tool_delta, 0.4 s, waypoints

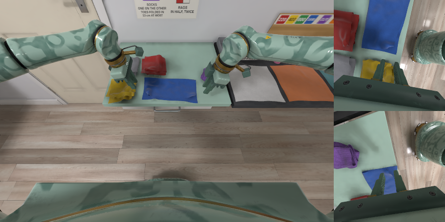R 170 427 359, -19 98 4, -4 4 -100, 25. L -145 422 380, 22 97 4, -3 5 -100, 25. Base. Head 0 60. Camera 1272, 0 87 50, 100 0 0

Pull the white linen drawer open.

R380576579541523495500 L500500500 B500500500 E500500
